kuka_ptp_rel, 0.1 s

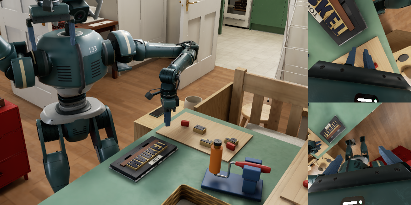R joints 158 29 -112 91 -32 105 -121, 318 -126 1328, 0 0 -100, 0 -100 0, 110. L joints 62 80 -70 134 81 -86 -59, 317 303 931, 2 -1 -100, -93 36 -2, 23. Torso joints 408. Base. Camera 1369 -326 1627, -79 42 -44, 47 88 1

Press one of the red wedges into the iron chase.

L: PTP_REL {A1 -1.14, A2 5.02, A3 -0.33, A4 -0.63, A5 1.12, A6 2.78, A7 -9.29}
